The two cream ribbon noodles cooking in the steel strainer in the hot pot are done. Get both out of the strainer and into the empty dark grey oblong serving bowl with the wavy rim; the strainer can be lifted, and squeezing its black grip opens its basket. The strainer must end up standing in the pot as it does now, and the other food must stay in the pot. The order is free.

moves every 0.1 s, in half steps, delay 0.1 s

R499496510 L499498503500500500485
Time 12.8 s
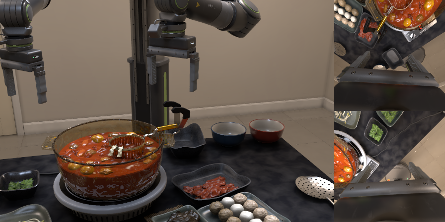C520 R409583499500600500416500554110e408513572 L504575496500600500416500554110e555537546

L503494501498502504500
L510488497492506507470
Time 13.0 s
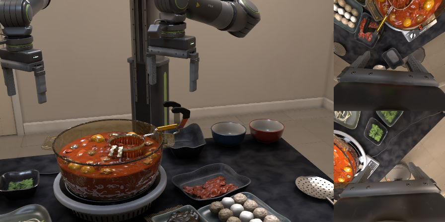C520 R409583500500600500416500554110e408513572 L504575496499600500416499555110e555537546

L517484490487510514500
L523478487484514521461
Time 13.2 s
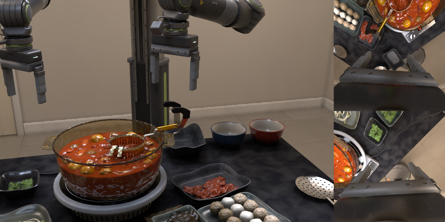C520 R409583500500600500416500554110e408514572 L505574495496600497418498557096e558535547

L524476486481516523500
L522480485478518526475
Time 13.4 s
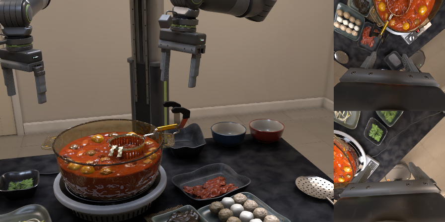C520 R409583500500600500416500554110e408513572 L508571493487599491422496562067e566527548

L519484485478518526500
L514486485478518526484
